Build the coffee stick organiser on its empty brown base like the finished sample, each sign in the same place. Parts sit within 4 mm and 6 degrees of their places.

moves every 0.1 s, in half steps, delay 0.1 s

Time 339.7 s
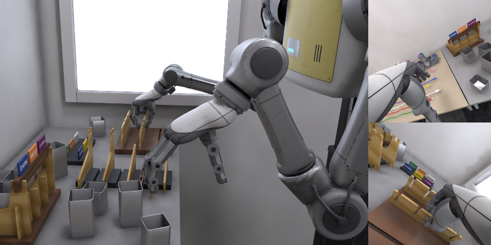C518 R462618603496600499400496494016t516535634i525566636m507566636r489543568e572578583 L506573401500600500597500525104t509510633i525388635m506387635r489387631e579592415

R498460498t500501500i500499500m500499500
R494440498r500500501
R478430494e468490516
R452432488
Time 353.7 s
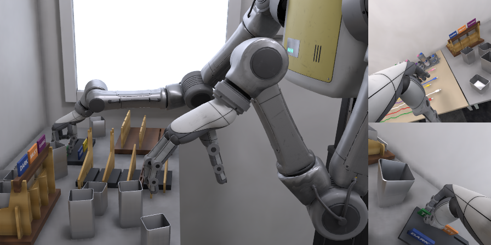C518 R401628555500600500400500496003t517541635i526559636m507560635r489543571e514571560 L506573401500600500597500525104t509510633i525388635m506387635r489387631e579592415

Rt501508497i499496498m499499498r500501499
Rt501513496i499494498m499497498r500500497
Rt501513496i498493498m500495498r500500497
R504494500t501512496r500500497
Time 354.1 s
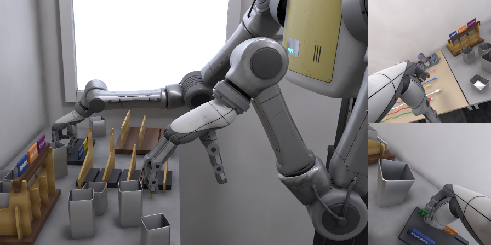C518 R401628555500600500400500496001t517542634i526559636m506559635r489544570e514571560 L506573401500600500597500525104t509510633i525388635m506387635r489387631e579592415

R504486500t501511496i498493497m500495497r500500497
R504474500t501511496r500500497
R508454502t501511496r500501497
R514438506t501511496r500501497
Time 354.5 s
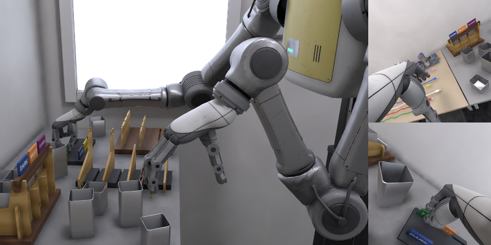C518 R402625555500600500400500496001t517542634i526559636m507559635r489543566e515571561 L506573401500600500597500525104t509510633i525388635m506387635r489387631e579592415

R534428516t501511496r500501497
R554426526t501511496r500501497
R570434538t501511496
R580448542500500498500t501511497r500501499
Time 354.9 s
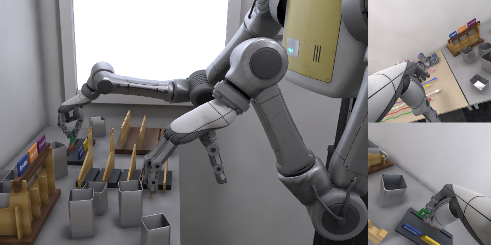C518 R408611558499600500400499497001t517542634i526559636m507559635r489545562e521571569 L506573400500600500597500525104t509510633i525388635m506387635r489387631e579592415

R584460544t501511497r500502499
R586470546t501511497
R590478548t501511496
R592480548t501511496
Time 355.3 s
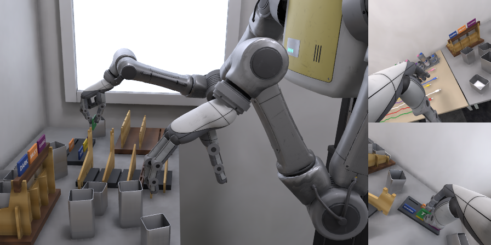C518 R426602568499600500400499497001t517542634i526559636m507559635r489547560e536572580 L506573401500600500597500525104t509510633i525388635m506387635r489387631e579592415

R592484548t501511496
R592490548500500500500t501511496e584498528
R592492548506500504500t501511496
R594494548510500508500t501511496
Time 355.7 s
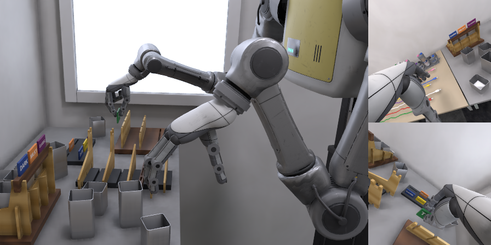C518 R446598580499600500400499497001t517542634i526559636m507559635r489547560e555572589 L506573401500600500597500525104t509510633i525388635m506387635r489387631e579592415

R596498546514498512500t500511496
R596502546518498516500t500511497
R594510546520498518500t500511497
R592518544520498518500t500511496
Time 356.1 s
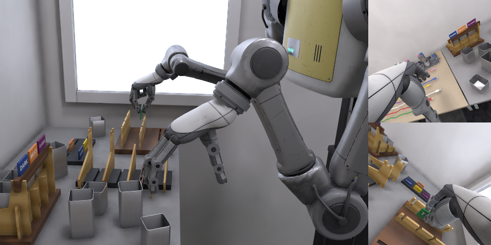C518 R466598591489599510401490495001t517542634i526559636m507559635r489547560e581571591 L506573401500600500597500525104t509510633i525388635m506387635r489387631e579592415

R590532542520498516500t500511496
R584544540520498516500t500511496
R566560532516498512500t500511496
R546568522510498508500t500511496
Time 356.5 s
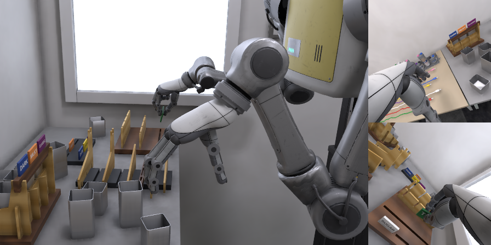C518 R484604601476594524403478491001t517542634i526559636m507559635r489547560e606569583 L506573400500600500597500525104t509510633i525388635m506387635r489387631e579591415

R526562510506498506500t500511496
R512548502t500511496
R504524500t500511497
Rt500511497
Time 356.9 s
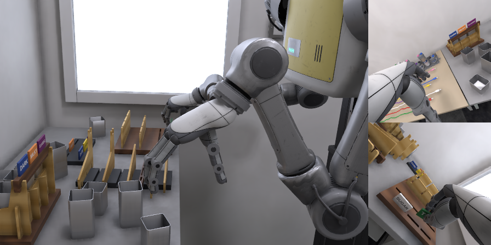C518 R490618604471591529404474488001t517542634i526559636m507559635r489547560e613571576 L506573401500600500597500525104t509510633i525388635m506387635r489387631e579591415

R502498498t500511497
Rt500511496
R502498498t500511496
R500504498500500496500t500511496
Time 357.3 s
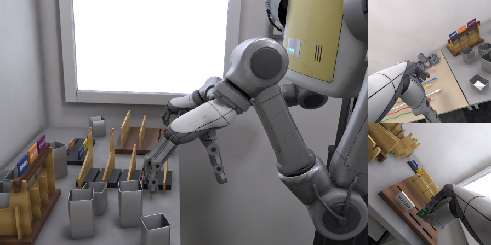C518 R490619605471591529404474488001t517542634i526559636m507559635r489547560e613571575 L506573401500600500597500525104t509510633i525388635m506387635r489387631e579591415

R498512498498498494500t500511496
R498514498t500511496
R502514498t500511496
R504510496t500511496m499496498
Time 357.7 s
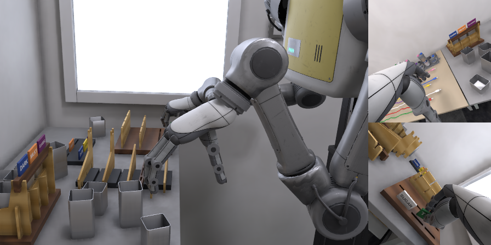C518 R490621604474592528404476488001t517542634i526559636m507559635r489547560e611571577 L506573401500600500597500525104t509510633i525388635m506387635r489387631e579591415

R504504494t500511497
R504502494500502496500t500511497
R502502494500504490500t500511497
R496502496494506482500t500511496e474506514
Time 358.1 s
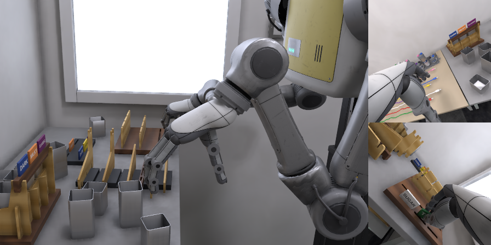C518 R490623604475593528403477488001t517542634i526559636m506559634r489547560e611572576 L506573400500600500597500525104t509510633i525388635m506387635r489387631e579591415

R492500498488506474500t500511496
R490500500484506468500t500511496
R488500502480506470500t500511497
R494502504474504482500t500511497
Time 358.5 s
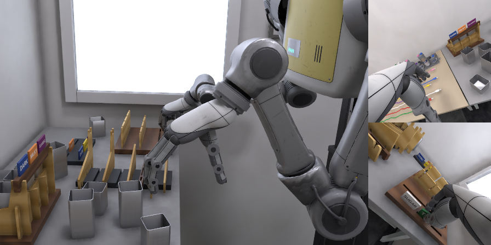C518 R489624603494597521400495494001t517542634i526559636m506559634r489547560e603571583 L506573401500600500597500525104t509510633i525388635m506387635r489387631e578592415

R500502506470502494500t500511496
R502502508476500498500t499511496e492484524
R502504506484500500500t499511496e492492512
R500504502t499511496m500496499
